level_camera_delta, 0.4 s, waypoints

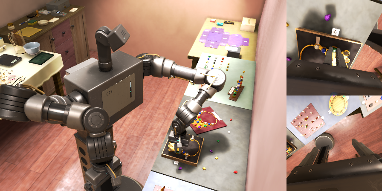R -124 803 549, 0 100 0, -66 0 -75, 110. L 200 1163 1039, 0 100 0, -94 0 35, 13. Camera 1206, 0 60 80, 100 0 0

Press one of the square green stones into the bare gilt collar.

R502500499500501500500 L500500499500500500488
